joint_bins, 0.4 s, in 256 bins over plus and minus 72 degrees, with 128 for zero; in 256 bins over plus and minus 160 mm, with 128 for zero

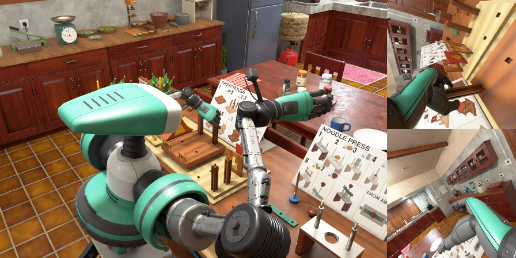R joints 12 117 37 132 52 -66 151, 478 -233 597, 90 38 -20, 43 -86 29, 96, tips 15 -12 123, 21 106 124, 4 106 125, -13 107 122, -28 104 102. L joints 74 62 -62 73 114 -58 -102, 635 353 174, 61 4 -79, -4 100 1, 21, tips 15 -21 124, 15 -72 126, 7 -43 69, -10 -41 62, -22 -40 56. Torso joints 253. Base. Camera -274 -742 986, 50 70 -51, 82 -58 0

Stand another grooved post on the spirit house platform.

128 128 128 128 128 128 128 255 128 128 128 128 128 128 128 128 128 128 128 128 128 128 128 129 129 128 129 127 127 130 57 128 128 128 128 128 128 128 128 130 128 128 129 128 128 129 128 128 128 128
